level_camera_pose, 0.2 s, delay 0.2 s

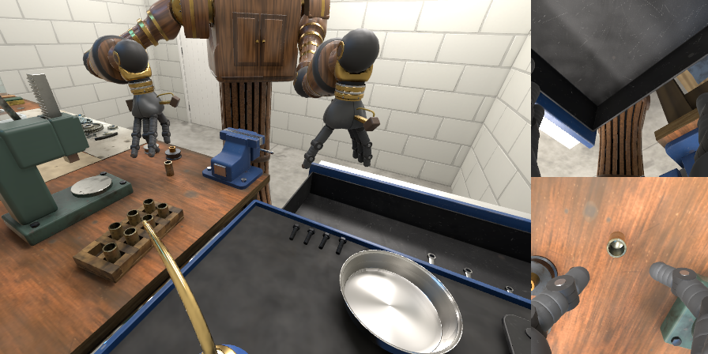R -303 291 669, 14 99 -2, -9 -1 -100, 50, tips 0 -35 145, 23 99 133, 0 33 146, -23 102 130. L 178 257 522, 0 100 0, -96 0 -27, 126, tips 0 76 145, 23 -74 147, 0 -74 147, -23 -74 147. Camera 1299, 2 51 86, 100 -3 0
R424573417514599498491499400050t500500500i500500500m500500500r500500500 L545564380500600500404500473126t500500500i500500500m500500500r500500500

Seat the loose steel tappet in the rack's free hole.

R424573418516599498488500401049i500504496m500501500r500501499
